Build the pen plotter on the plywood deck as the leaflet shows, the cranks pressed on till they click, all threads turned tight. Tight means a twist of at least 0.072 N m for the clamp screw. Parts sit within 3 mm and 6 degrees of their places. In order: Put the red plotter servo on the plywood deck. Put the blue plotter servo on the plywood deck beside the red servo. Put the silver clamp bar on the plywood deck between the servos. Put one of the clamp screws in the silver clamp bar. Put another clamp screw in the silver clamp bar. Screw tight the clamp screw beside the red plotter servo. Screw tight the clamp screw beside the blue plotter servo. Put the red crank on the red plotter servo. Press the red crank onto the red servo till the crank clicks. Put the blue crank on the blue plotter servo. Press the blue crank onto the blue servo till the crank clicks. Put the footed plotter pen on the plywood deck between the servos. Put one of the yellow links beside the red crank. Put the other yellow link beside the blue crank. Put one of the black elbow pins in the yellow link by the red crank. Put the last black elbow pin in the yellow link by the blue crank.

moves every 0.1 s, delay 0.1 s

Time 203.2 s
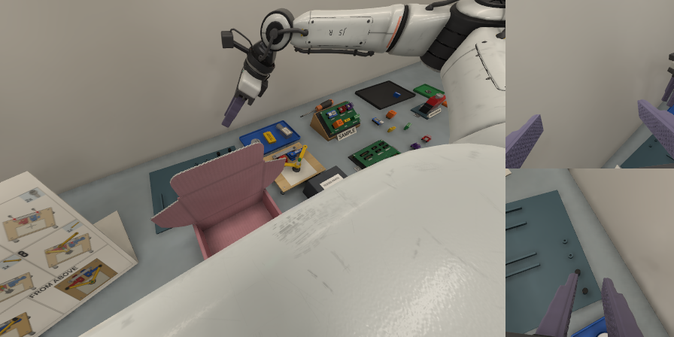C553 R478590362450587504509500600033e581525333 L393501273511528595598513485128e377548175 E470554

R497530501500497500500
R497532500
R497532500500498500500
R497532500501498500500
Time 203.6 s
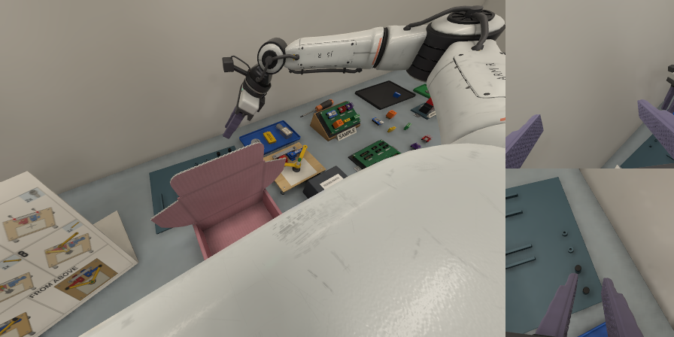C553 R476604362450587502505501600033e578530334 L393501273511528595598513485128e377548175 E470554

R497532500501498500500e492511503
R497529499500498500500e492509503
R498525500500498500500e494509502
R500519500
